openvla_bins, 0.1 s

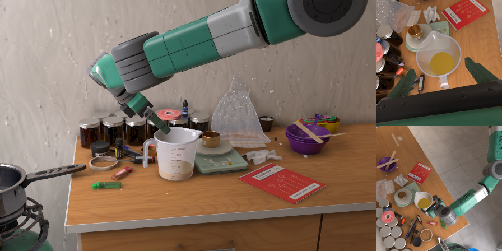R -87 -8 1335, 60 61 51, 40 32 -86, 109. Base. Camera 630, 2 -94 -35

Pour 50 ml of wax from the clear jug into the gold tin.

128 128 128 128 128 128 252 128 133 128
